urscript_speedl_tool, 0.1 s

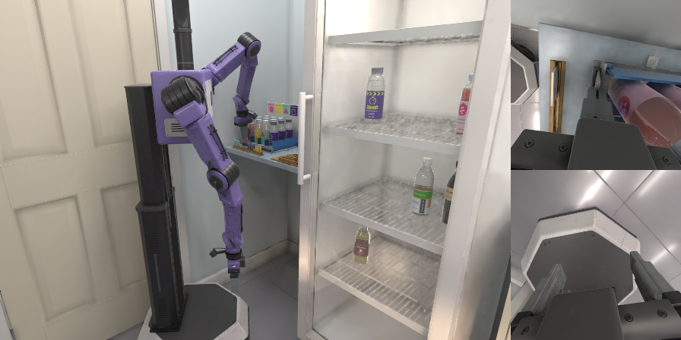R -105 872 1180, 0 100 0, 3 0 -100, 94. L -68 375 1830, 6 98 20, 77 -17 62, 2. Base. Camera 1341, -1 30 95, 100 2 0

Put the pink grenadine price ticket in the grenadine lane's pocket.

speedl(in_tool([0.000, 0.000, 0.000, 0.00, 0.00, 0.00]), a=5) # right
rq_move(0) # right
speedl(in_tool([-0.012, 0.001, 0.005, -0.01, -0.08, -0.02]), a=5) # left
rq_move(254) # left
set_base([0.000, 0.000, 0.00])
